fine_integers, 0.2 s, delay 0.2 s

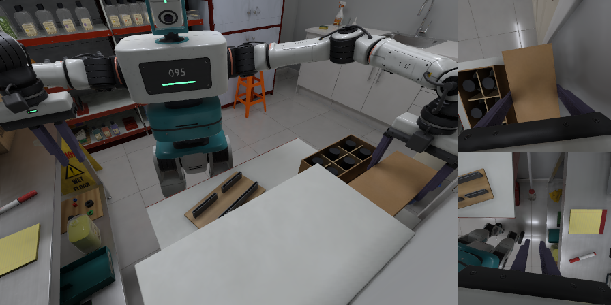R 309 -300 234, 0 0 -100, 20 -98 0, 26. L 520 521 173, 0 0 -100, 94 34 0, 109. Base. Camera 785 29 586, -75 14 -65, 21 98 -2
30929,-30017,23440,31247,3231,-18,2619,52029,52065,17265,18102,25653,23,10876,0,0,0

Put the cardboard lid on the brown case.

30931,-30020,23434,31247,3234,-14,2619,51186,52182,23269,18116,25696,23,10695,0,2,-3
